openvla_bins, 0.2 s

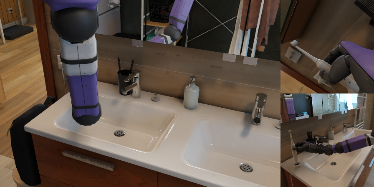R -293 -145 1517, -72 -42 55, 69 -39 61, 22, tips 15 24 122, 21 61 123, 4 61 123, -13 60 120, -27 58 108. Base. Camera 1626, 1 -87 -49

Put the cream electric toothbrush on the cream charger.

127 130 128 128 128 128 19 128 128 128 128 128 128 128 128 128 128 128 128 128 128 128 128 128 128
